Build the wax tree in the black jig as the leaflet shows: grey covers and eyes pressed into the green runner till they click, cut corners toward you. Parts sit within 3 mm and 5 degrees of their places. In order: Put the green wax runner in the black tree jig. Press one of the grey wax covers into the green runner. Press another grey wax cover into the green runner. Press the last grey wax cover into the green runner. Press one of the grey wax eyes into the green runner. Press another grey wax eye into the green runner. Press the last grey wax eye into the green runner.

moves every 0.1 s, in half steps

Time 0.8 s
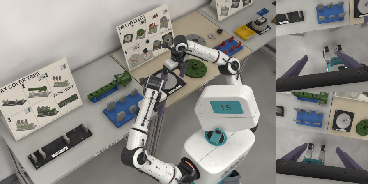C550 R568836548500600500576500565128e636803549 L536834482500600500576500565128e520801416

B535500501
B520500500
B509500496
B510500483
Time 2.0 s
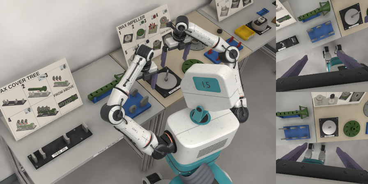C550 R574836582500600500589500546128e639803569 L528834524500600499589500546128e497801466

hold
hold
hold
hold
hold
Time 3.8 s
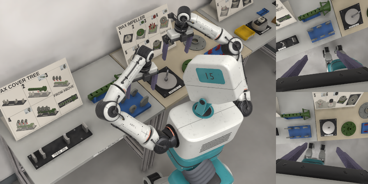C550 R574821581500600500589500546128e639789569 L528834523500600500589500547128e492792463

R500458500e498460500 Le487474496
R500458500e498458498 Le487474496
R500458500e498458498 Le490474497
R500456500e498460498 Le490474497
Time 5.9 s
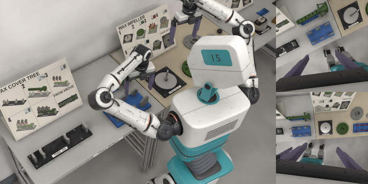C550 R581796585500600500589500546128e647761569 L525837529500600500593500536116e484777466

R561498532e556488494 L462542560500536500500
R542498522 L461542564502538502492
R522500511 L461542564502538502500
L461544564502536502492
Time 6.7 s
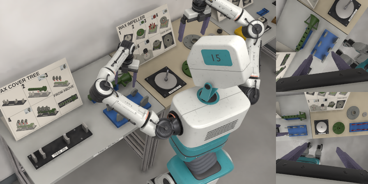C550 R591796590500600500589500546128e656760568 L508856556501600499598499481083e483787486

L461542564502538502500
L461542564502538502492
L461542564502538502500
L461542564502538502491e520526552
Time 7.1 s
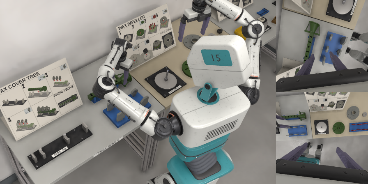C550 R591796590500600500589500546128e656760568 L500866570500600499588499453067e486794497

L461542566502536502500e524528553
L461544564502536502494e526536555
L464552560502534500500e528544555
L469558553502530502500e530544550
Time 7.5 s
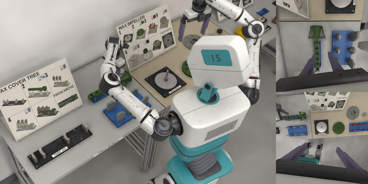C550 R591796590500600500589500546128e656760568 L492875582500600499575499434052e492802509

L479558537502522502500
L489556522502512502500
R500500500 L494548511
L497538505502502502503
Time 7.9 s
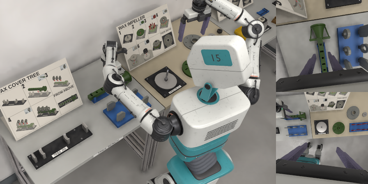C550 R591796590500600500589500546128e656760568 L488888588500600499565499424052e495810515

L500520502
hold
L500500500500498500497
hold
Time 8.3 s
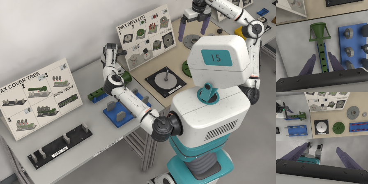C550 R591796590500600500589500546128e656760568 L488891589500600500565500424055e495811515

hold
hold
hold
hold
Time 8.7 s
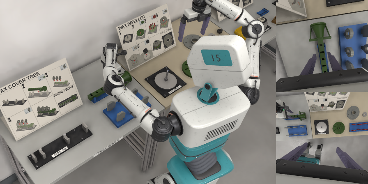C550 R591796591500600500589500546128e656760568 L488891589500600500565500424050e495811515

L500516500500500500492
L500532500500500500489
L502544500
L500544500
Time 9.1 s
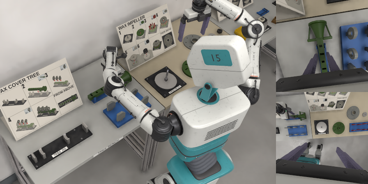C550 R591796591500600500589500546128e656760568 L489898589500600500565500424039e495815515

L500542498e504516501
L500532500
L500518500
hold
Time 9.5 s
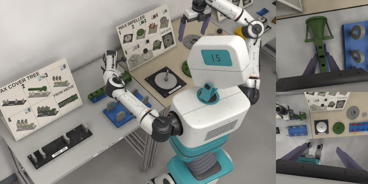C550 R591796591500600500589500546128e656760568 L489904588500600500565500424039e496818516

hold
L500500500500502500461
hold
hold
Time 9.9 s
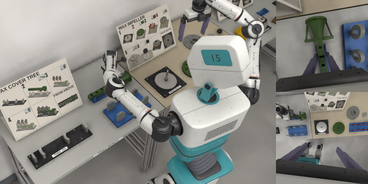C550 R591796591500600500589500546128e656760568 L488904588500600500564500423039e496818516

hold
hold
hold
L500496500
L500486500
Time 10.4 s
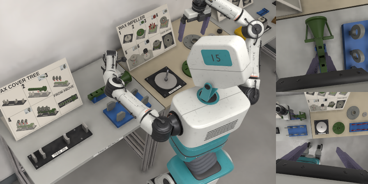C550 R591796591500600500589500546128e656760568 L489904588500600499564500423026e496818516

L500472502
L500462502
L500462500
L500476500
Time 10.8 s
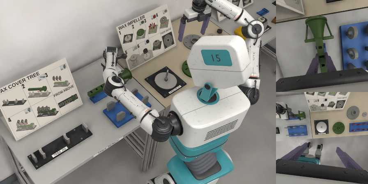C550 R591796591500600500589500546128e656760568 L488897588500600500564500423026e495815515

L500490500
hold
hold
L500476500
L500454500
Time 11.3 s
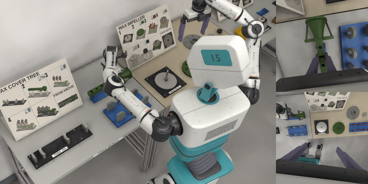C550 R591796591500600500589500546128e656760568 L488895588500600499564500423026e495813515

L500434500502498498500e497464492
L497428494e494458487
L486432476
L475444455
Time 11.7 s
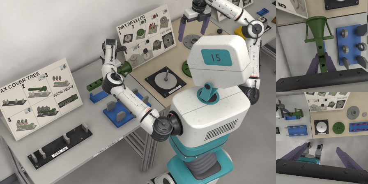C550 R591796591500600500589500546128e656760568 L487881586500600500565500424026e493805512

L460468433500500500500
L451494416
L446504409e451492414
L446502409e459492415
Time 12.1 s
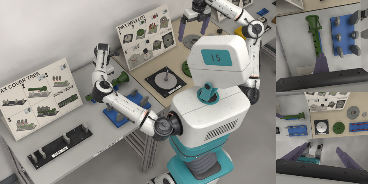C550 R591796591500600500589500546128e656760569 L479877572500600501565501424000e482802494

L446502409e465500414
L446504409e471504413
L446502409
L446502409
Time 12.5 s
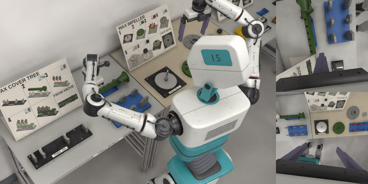C550 R591796591500600500589500546128e656760568 L465877550500600501565501424000e475802475

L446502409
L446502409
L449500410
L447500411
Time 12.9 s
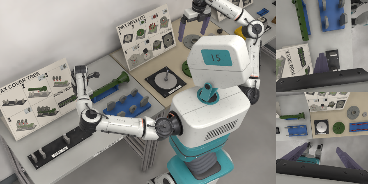C550 R591796591500600500589500546128e656760568 L454877530500600501565501424000e473806457

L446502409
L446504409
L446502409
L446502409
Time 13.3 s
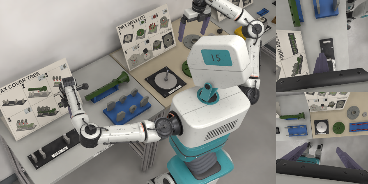C550 R591796591500600500589500546128e656760568 L442878510500600501565500424000e475811442

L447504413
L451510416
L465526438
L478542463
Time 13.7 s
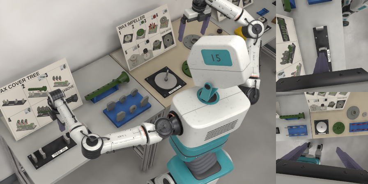C550 R591796590500600500589500546128e656760568 L432881493500600501565500424000e477815433

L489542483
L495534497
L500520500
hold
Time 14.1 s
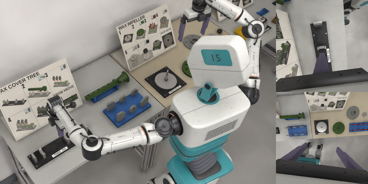C550 R591796591500600500589500546128e656760568 L430888491500600500565500424000e478816432

hold
hold
L510484511500500500514
L524470523500500500522
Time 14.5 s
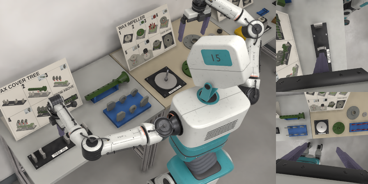C550 R591796590500600500589500546128e656760568 L432886492500600500565500424000e478816432

L538460541
L547460560500500500528
L550474578
L549488588500500498521
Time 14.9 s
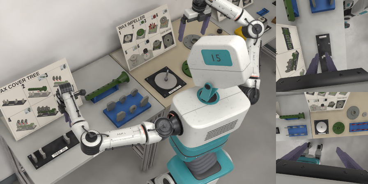C550 R591796590500600500589500546128e656760568 L441879504500600500565501424028e476814437

L550496594
L550498594500502500506
L550498594e491478574
L548496594500500500506e495476578
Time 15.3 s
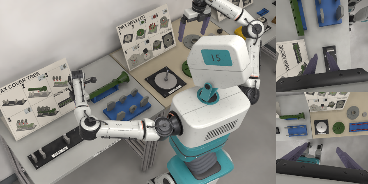C550 R591796590500600500589500546128e656760568 L452879524500600500564500423039e473810452

L548494592e499480579
L548498592502500500505e504484580
L548498594
L548496592502500500505
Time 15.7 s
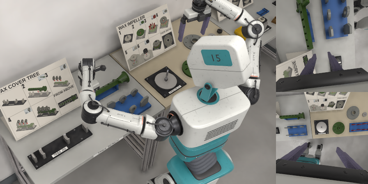C550 R591796591500600500589500546128e656760568 L462878544500600500564500423050e474806471

L550496592
L547498590500500500504
L547500588
L545500586e536494582
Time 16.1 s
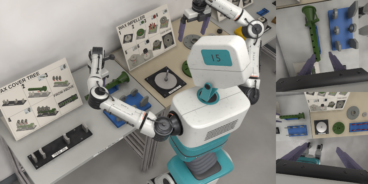C550 R591796591500600500589500546128e656760568 L474877567501600499564499424059e479805490

L544500582
L542502581
L539512571
L531524558502502502505
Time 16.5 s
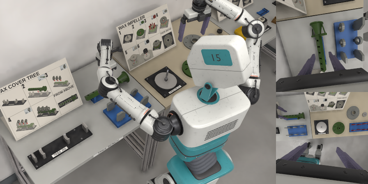C550 R591796591500600500589500546128e656760568 L483879583501600499564499423059e489807507

L519534536
L508542515
L501540504
L498532502
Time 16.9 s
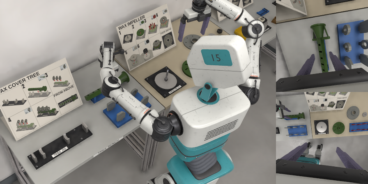C550 R591796590500600500589500546128e656760568 L485888586500600500564500423064e492811512

L500518500500500500497
L500506500
hold
hold
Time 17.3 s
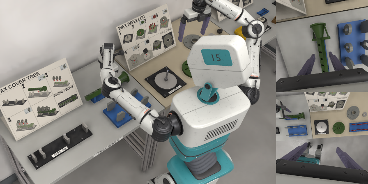C550 R591796591500600500589500546128e656760568 L485889586500600500564500423061e493813512

hold
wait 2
L500516500500498500492
L500534498500498500489e500510498
L502546498e502512500
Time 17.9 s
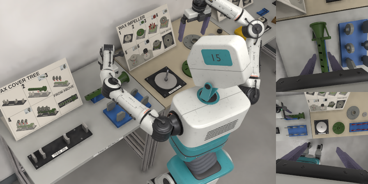C550 R591796590500600500589500546128e656760569 L485891586500600500565500424050e493814512

L500548500
L500544500
L500534500
L500520500
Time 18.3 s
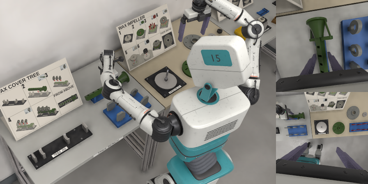C550 R591796591500600500589500546128e656760568 L485902586500600500565500424050e493818513

hold
L500500500
L500500500500500500460
L500500500500500500460
L500500500500500500460
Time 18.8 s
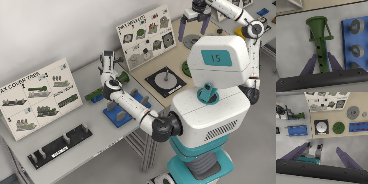C550 R591796591500600500589500546128e656760568 L485903586500600500565500424050e493819513

hold
L500500500500500500460
L500500500500500500490
L500498500500500500490
L500486500500500500490
L500472500
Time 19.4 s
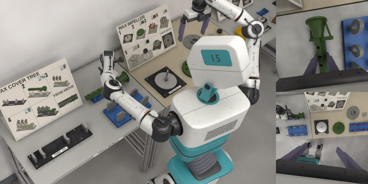C550 R591796591500600500589500546128e656760568 L485902586500600499565500424036e493818513

L500462500
L500462500
L500474500
hold
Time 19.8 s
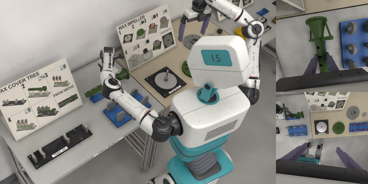C550 R591796591500600500589500546128e656760568 L485895586500600500565500424036e493815512

hold
hold
L500476500
L500450500
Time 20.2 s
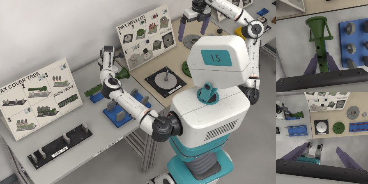C550 R591796591500600500589500546128e656760568 L485894586500600500565500424036e492814512

L500428498502500500500
L497424490502500500500e489460483
L479438467507500503500e467456450
L463460437509500507500
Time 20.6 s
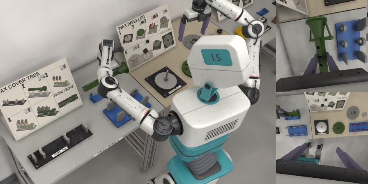C550 R591796591500600500589500546128e656760568 L482878581497600503564504423036e489806507

L449482414511500508500
L444492407514500510500
L444500405514500510500
L446500405514500510500e466506378
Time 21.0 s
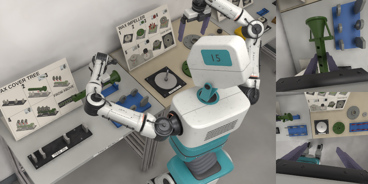C550 R591796591500600500589500546128e656760568 L471877564490599513563516424036e476804480

L446500405514500510500e478510378
L446498407514500510500e488520378
L444500405514500510500e500528375
L444498405514500512500
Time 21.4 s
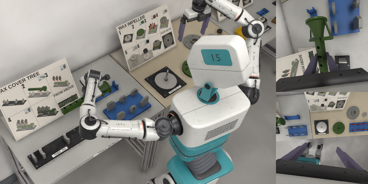C550 R591796591500600500589500546128e656760569 L457877540480595525561531427036e473808452

L446498407514498512500
L444498407512498512500
L444498405512500510500
L444498405514500510500
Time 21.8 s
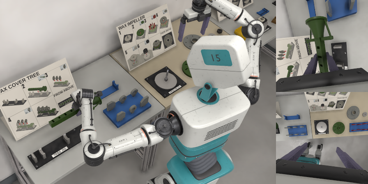C550 R591796591500600500589500546128e656760568 L445877520472590534558544431036e480818427

L444498405514498512500
L446498407514498512500e565550416
L446502409514500512500
L449510416514500510500
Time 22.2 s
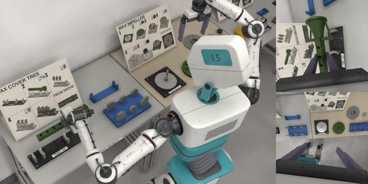C550 R591796590500600500589500546128e656760568 L433877500464583543553556437036e494828408

L465526438509498507500
L481540466505498503500
L492542487
L497534496e504506497
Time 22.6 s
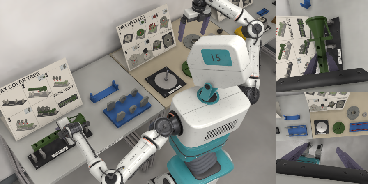C550 R591796591500600500589500546128e656760568 L429886493462580545552559439036e500831402

L500518500
L502504500
hold
hold
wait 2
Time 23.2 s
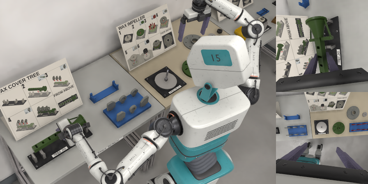C550 R591796591500600500589500546128e656760568 L429887493462580545552559439036e500832402

L502508500502500502500
L502520500
L502528498
L500530498
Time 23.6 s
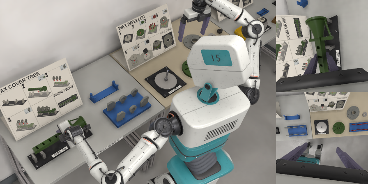C550 R591796590500600500589500546128e656760568 L429891493461580546552560439036e501832402

L500528500
L502524502e500508502
L502522500
L500518500
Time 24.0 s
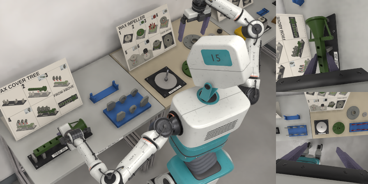C550 R591796591500600500589500546128e656760568 L429897493461580546552560439036e500833402

L500518500
L500514500
L502508500
hold
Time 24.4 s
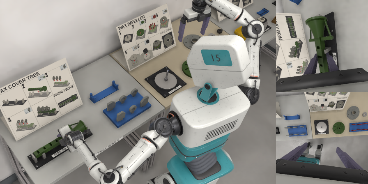C550 R591796591500600500589500546128e656760568 L429900493461580546552560439036e500832403

hold
L500500500500500500514
hold
hold
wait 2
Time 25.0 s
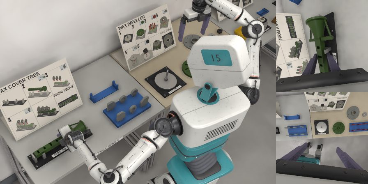C550 R591796591500600500589500546128e656760568 L429900493461580546552560439050e500832403

hold
hold
hold
L509484491
L517466481500500500504
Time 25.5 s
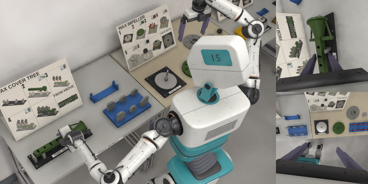C550 R591796591500600500589500546128e656760568 L430899492461580546552560439050e501832402

L521448479497498496500
L520438487495498493516e509498493
L517428506492494487500e482490513
L516424524489488479520e453478535
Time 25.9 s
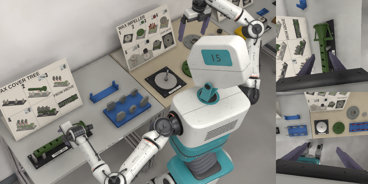C550 R591796590500600500589500546128e656760568 L434888489463582543555557439062e503831400

L524440539490480475500e442474547
L533460546493474477500
L539480547497472478500
L545496546499470480500
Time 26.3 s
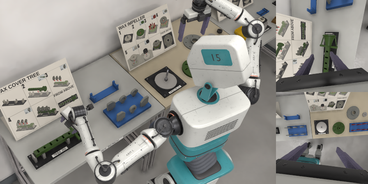C550 R591796591500600500589500546128e656760569 L441876499473591532575541448071e492826410

L545502546499468482500
L547502548499468482500
L547504548499468482500
L545504546500466484500
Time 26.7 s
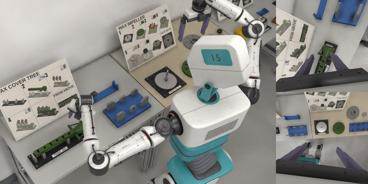C550 R591796591500600500589500546128e656760569 L451877509478594526590530468071e484821419

L547502546500466484500
L547502546500466484500
L547502546498466484500
L547502546498468484500
